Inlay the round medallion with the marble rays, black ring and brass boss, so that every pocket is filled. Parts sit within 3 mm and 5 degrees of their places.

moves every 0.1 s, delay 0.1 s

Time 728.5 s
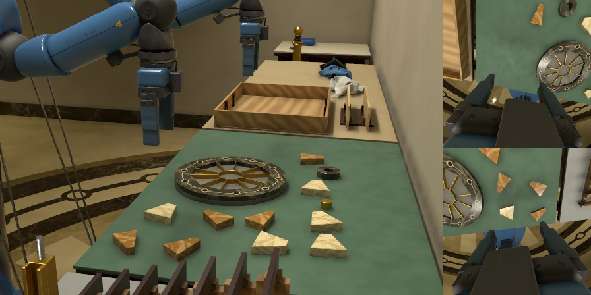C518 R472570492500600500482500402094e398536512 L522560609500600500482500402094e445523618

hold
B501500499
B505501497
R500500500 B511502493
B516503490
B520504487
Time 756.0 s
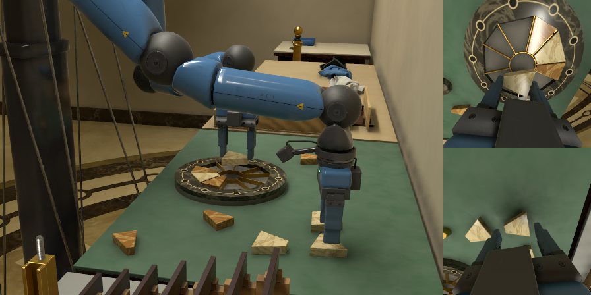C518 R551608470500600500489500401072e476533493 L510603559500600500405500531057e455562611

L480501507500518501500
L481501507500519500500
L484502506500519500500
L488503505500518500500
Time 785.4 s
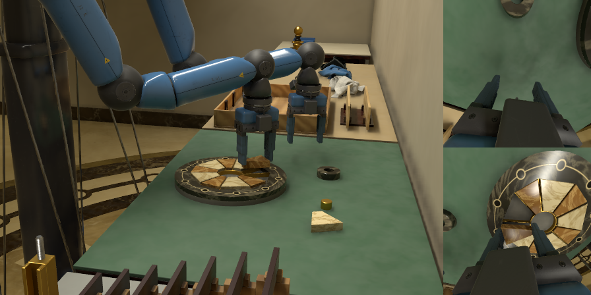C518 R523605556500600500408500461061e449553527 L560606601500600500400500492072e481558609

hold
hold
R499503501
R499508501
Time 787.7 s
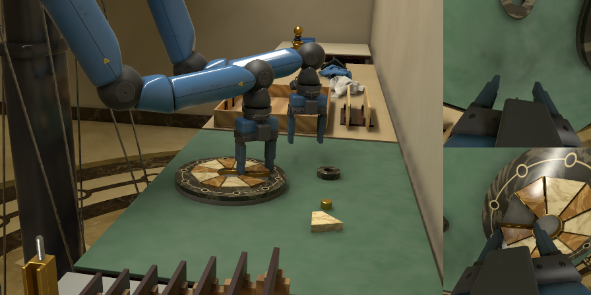C518 R523610556500600500408500461067e448554527 L560606599500600500400500491072e482558609

R502491496500494500500 L507500475
R504492490500490500500 L509500466
R507494484500486500500 L512500459
R510496479500483500500 L512501456
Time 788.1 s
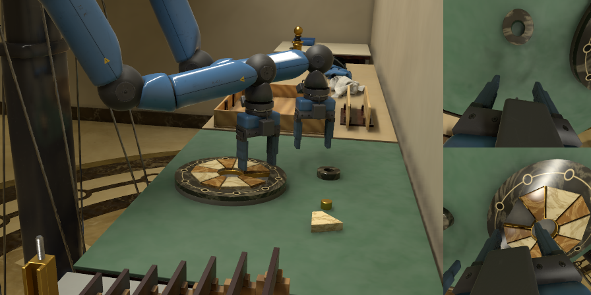C518 R524607553500600500413500451072e449553527 L564606587500600500400500491072e486556606

R513497474500483500500 L512502457
R515498470500483500500 L511502463
R516499468500483500500 L509502471
R517499468499483500500 L506502479
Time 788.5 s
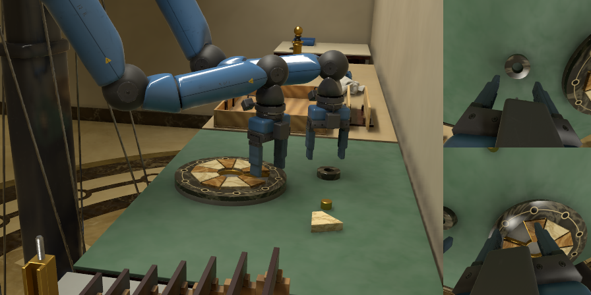C518 R530606541500600501429501429072e452553523 L569607569500600500400500491072e493552598

R517499467499482500500 L503502487
R517499467500482500500 L501501493
R516500467500483500500
R516500467500483500500
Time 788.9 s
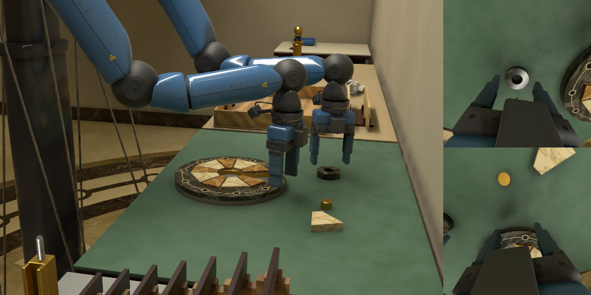C518 R538606526500600500451500413072e457550518 L570608564500600500400500491072e496550595

R516500467500483500500
R517499467499483499500
R516500467499483499500
R516501469500483500500
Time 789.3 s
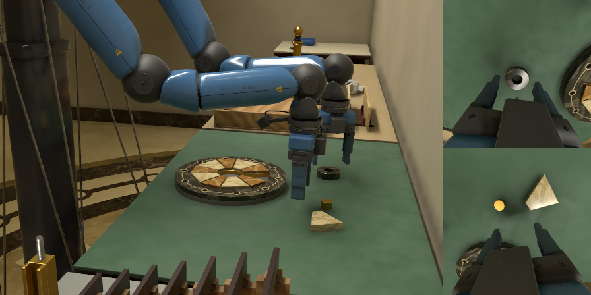C518 R545606511500600500476500403072e464546513 L570608564500600500400500491072e496550595

R515501471500483500500
R513502474500483500500
R510503479500483500500
R507502486500485499500
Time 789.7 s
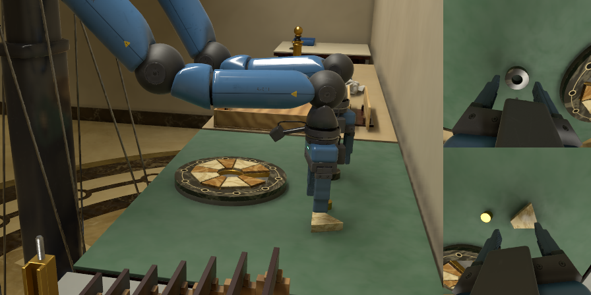C518 R551607498500600501502501400072e471540507 L570608564500600500400500491072e496550595

R504501492499489499500
R502500496499493500500
hold
R500500500
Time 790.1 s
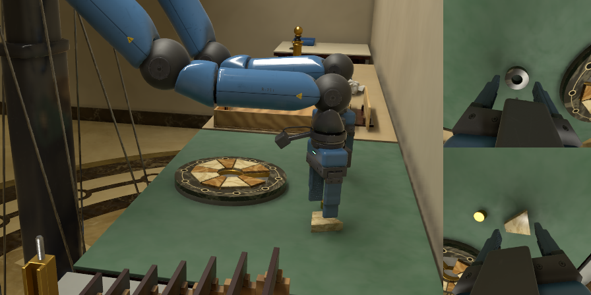C518 R552608495500600500517500401072e474538505 L570608564500600500400500491072e496550595

hold
L500500500
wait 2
R500505500
R500510500
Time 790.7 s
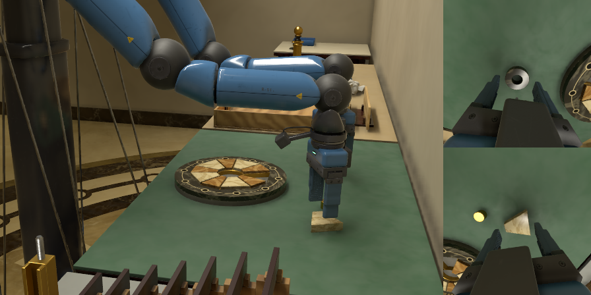C518 R553608495500600500517500401072e474537505 L570608564500600500400500491072e496550595

R500511501
R500510501
R500507500
R500504500
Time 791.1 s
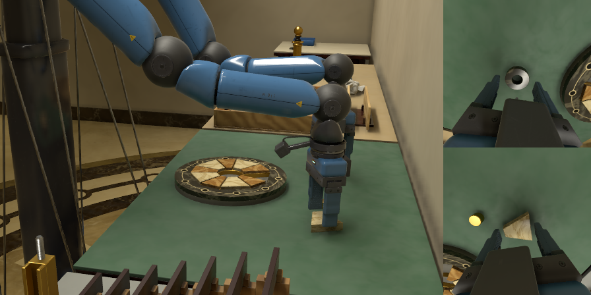C518 R552613495500600500517500401072e475536505 L570608564500600500400500491072e496550595

hold
hold
R500500500500499500474
hold
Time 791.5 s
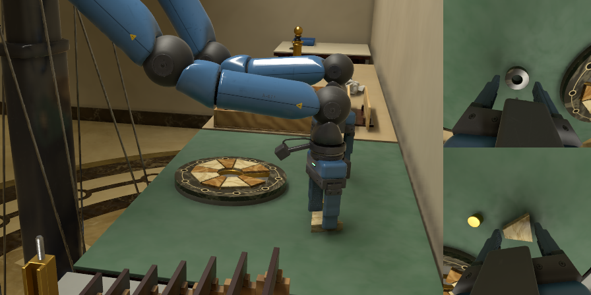C518 R553614495500600500517500401072e476536505 L570608564500600500400500491072e496550595

R500499500
hold
hold
hold
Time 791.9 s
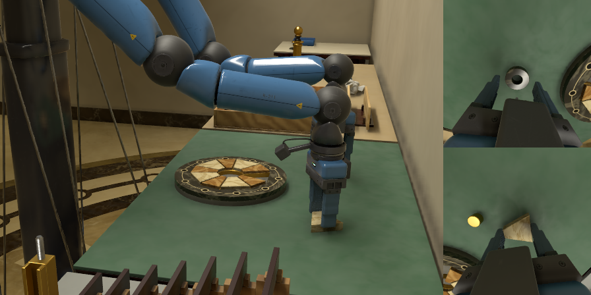C518 R553614495500600500518500402058e476536505 L570608564500600500400500491072e496550595

R500498500
R500492500
R499486500
R497482503500496500500
R496481507500492500500
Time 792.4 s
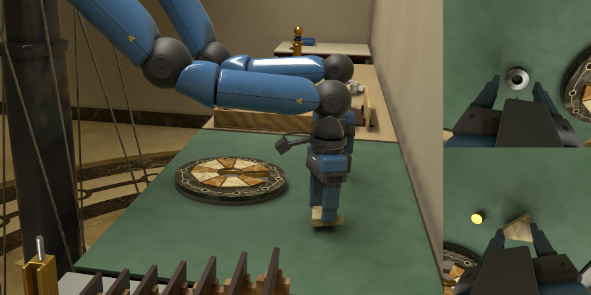C518 R552610495500600500518500402058e475537505 L570608564500600500400500491072e496550595

R493483513500488500500
R489487518500485500500
R485492523500483500500
R483495528500483500500
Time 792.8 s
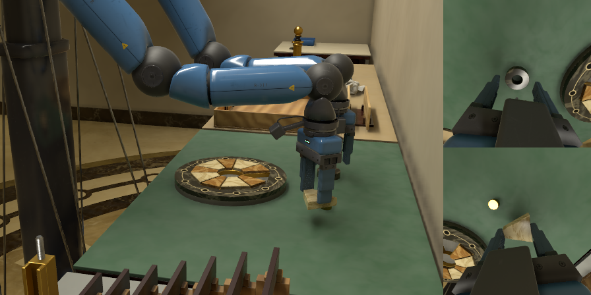C518 R549603502500600500538500407058e470542508 L570608564500600500400500491072e496550595

R482497531500483500500
R481499533500483500500
R480500534500484501500
R480500533500484501500
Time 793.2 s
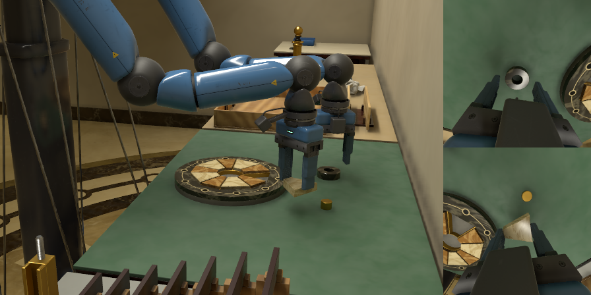C518 R541602516501600499561499421058e461548514 L570608564500600500400500491072e496550595

R480499533501483500500
R481500533501483500500
R481500533500483500500
R481500533500483500500
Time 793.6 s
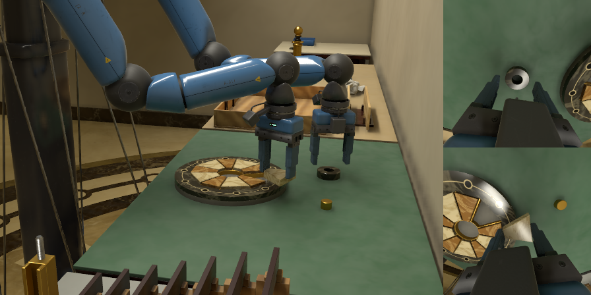C518 R532602531500600500579500439058e454552519 L570608564500600500400500491072e496550595

R482502530500484500500
R484502526500484500500
R487503520500483501500
R491503515500484500500
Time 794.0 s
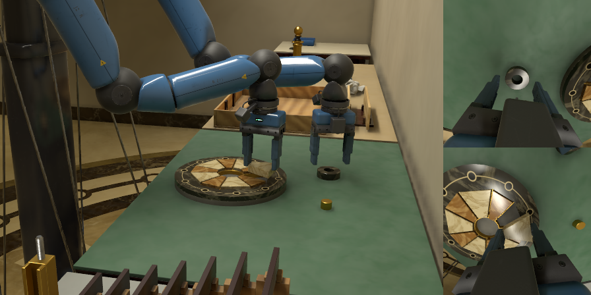C518 R525603544500600499592499462058e448554523 L570608564500600500400500491072e496550595

R495503509501488500500
R497502505501493500500
R499500502500497500500
hold
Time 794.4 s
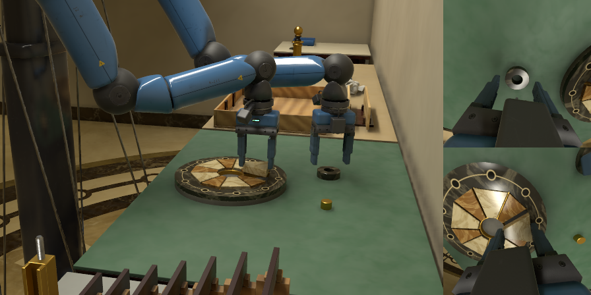C518 R523605548500600500597500477058e447555524 L570608564500600500400500491072e496550595

R500499500
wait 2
R500503501500499500500 L500503501
R500507501 L499507501
R500507501 L499509501500501500500
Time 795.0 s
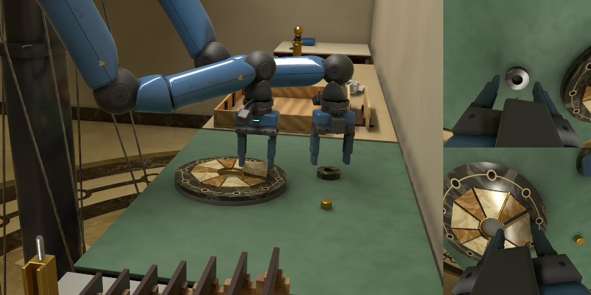C518 R523605548500600500597500478058e447555524 L570609564500600500400500491072e496550595

R499507500 L499509501
R499506500 L500507500
R500505500 L500505500
R500503500 L500503500
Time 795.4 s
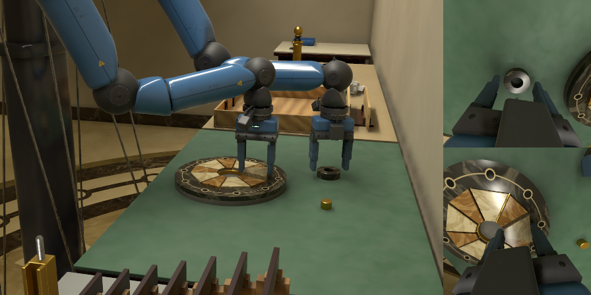C518 R523609548500600500598500478058e446555524 L570613564500600500400500492072e496550595

R500501500 L500502500
hold
hold
hold
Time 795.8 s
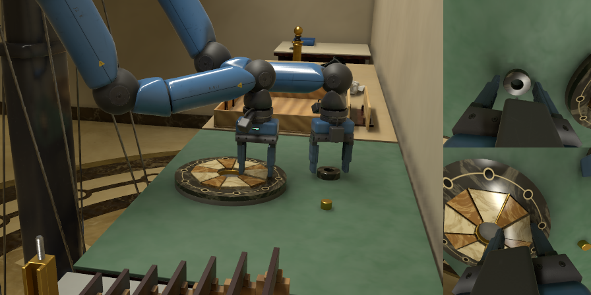C518 R523610548500600500598500478058e447555524 L570614564500600500400500492072e496550595

R500500500500500500510 L500499500500500500474
R500500500500500500506
hold
hold
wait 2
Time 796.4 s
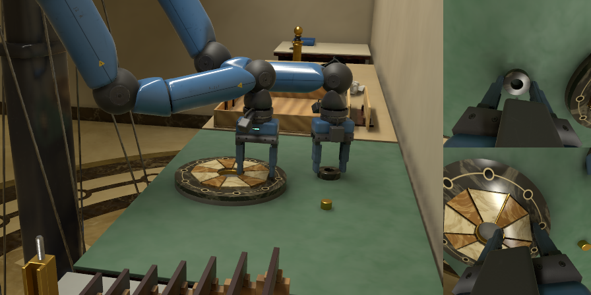C518 R523610548500600500598500478064e447555524 L570614564500600500400500492057e496550595

R499498500
R499496500
R502495499500498500500 L499496500
R505494496500494500500 L499489500
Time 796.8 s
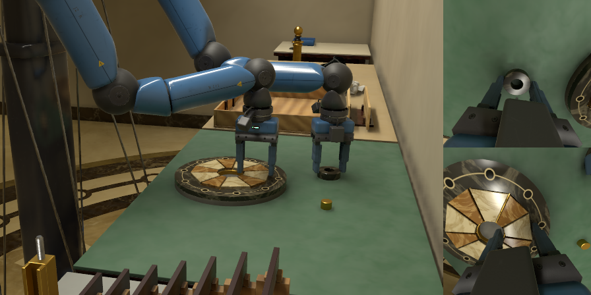C518 R523609548500600500598500478064e446555524 L570614564500600500400500492057e496550595

R511494490500489500474 L498484499
R517495484500485500500 L494481498
R524496479500483500500 L487482497
R530497474500483500500 L479486496
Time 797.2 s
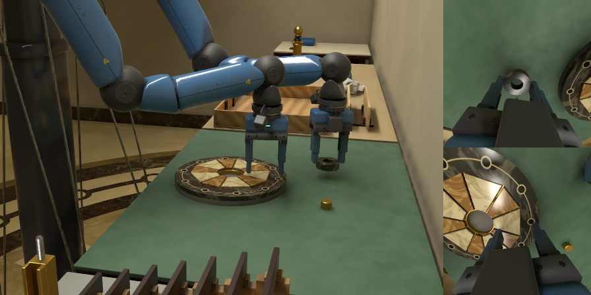C518 R529606543500600500600500497064e450553523 L568606564500600500400500492057e495551595

R535498469500482500500 L471490494
R538499467500482499500 L464494492
R537500468500483499500 L459497491
R535501469499483499500 L455498490
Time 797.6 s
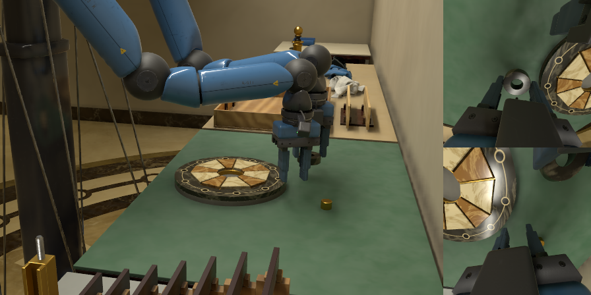C518 R545606529500600501597500524038e463546520 L554603561500600500400500492057e485555597

R530502474499482499500 L454499490
R524502480500482500500 L454500490
R517502485500485500500 L454500490
R510502491500489499500 L454501489
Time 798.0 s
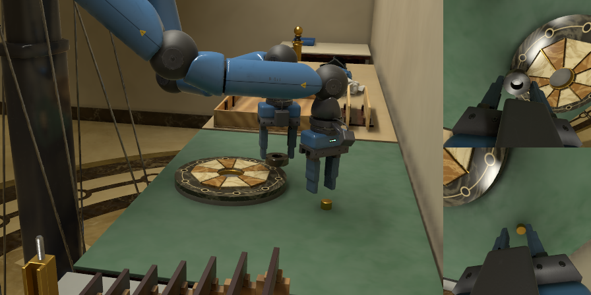C518 R557607518499600500587500549038e477535515 L533602557500600500400500492057e471560601

R505501495500493499500 L456502490
L460502492
R500500500500499500500 L467503493
L475503494
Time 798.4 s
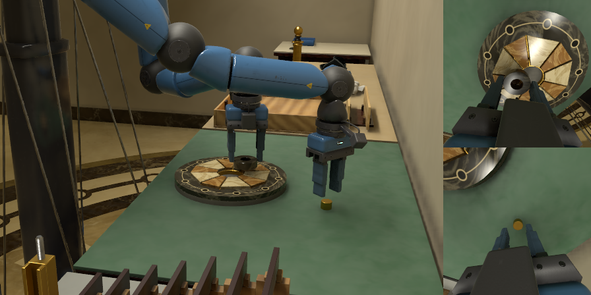C518 R559608516500600500582500557038e481531514 L515603553500600500400500492057e460562607

L484503496
L491503498
L495502499
L498500499
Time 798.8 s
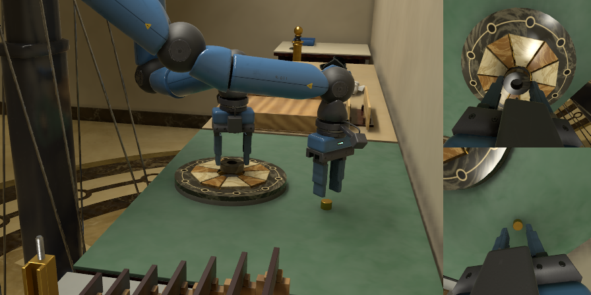C518 R559608516500600500582500557038e481531514 L508605552500600500400500492057e456562610

hold
hold
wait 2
R500503501 L499503501
R500507501 L499506501
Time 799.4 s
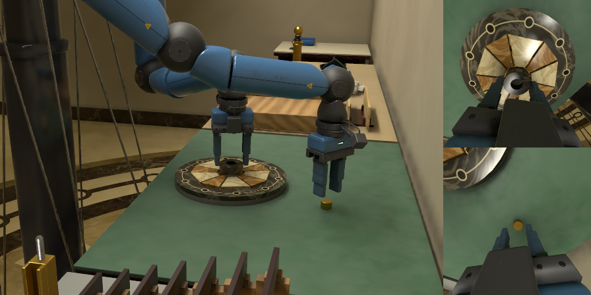C518 R559608516500600500582500557038e481531514 L508605551500600500400500492057e456562610

R500509501 L499507501
R500509501 L500507500
R500507501 L500506500
R500506500 L500504500
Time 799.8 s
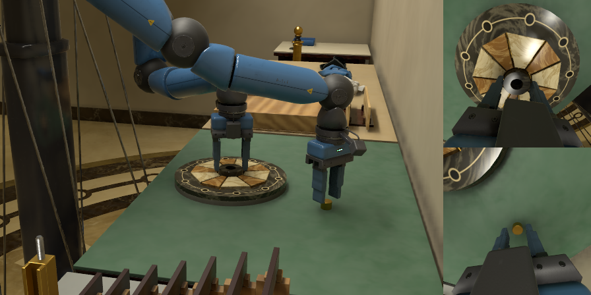C518 R559612516500600500582500557038e483528514 L508608552500600500400500492057e455562610

R500504500 L499503500
R500502500
L500500500
hold
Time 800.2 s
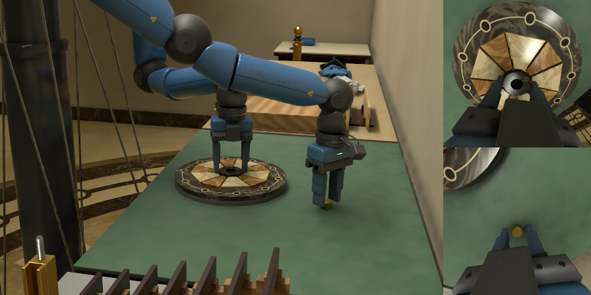C518 R559614516500600500582500557038e484527514 L508610552500600500400500492057e455562611

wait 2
R500500500500500500474 L500500500500500500510
L500500500500500500507
R500499500
hold
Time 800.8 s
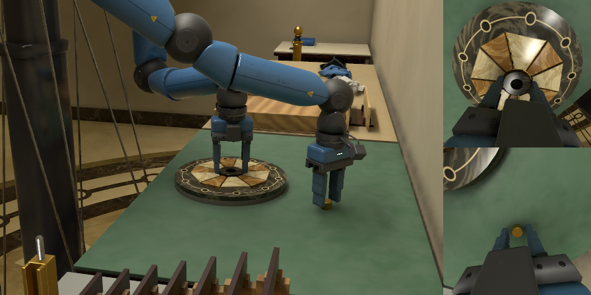C518 R559614516500600500582500557038e484526514 L508610552500600500400500492057e455562611

hold
hold
hold
hold
R500496500 L499498500
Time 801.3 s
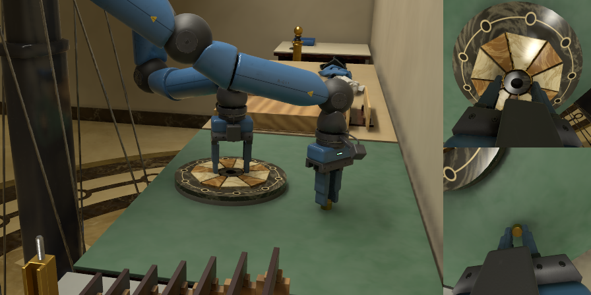C518 R559614516500600500582500557023e484526514 L508610552500600500400500492064e455562611

R500489500 L499496500
R498483501 L501495502500500500530
R495481503 L505494504
R488482507 L510494508
